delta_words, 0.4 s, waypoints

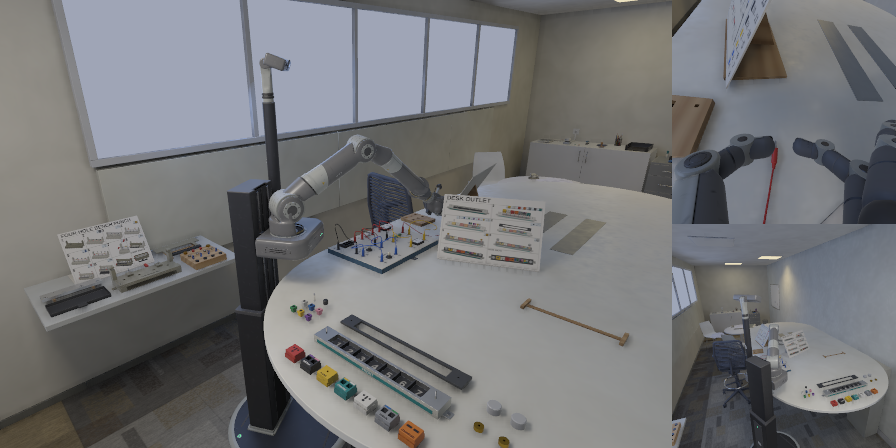R 552 694 1963, 64 66 40, 62 -13 -78, 21, tips 0 -23 158, 30 123 159, 0 21 160, -30 125 157. Base. Camera 798, -1 35 94, 100 2 0

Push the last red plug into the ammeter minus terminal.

R left 1 down 38 tipright 1 close 1t500500500i500502498m500500500r500499500 B500500500
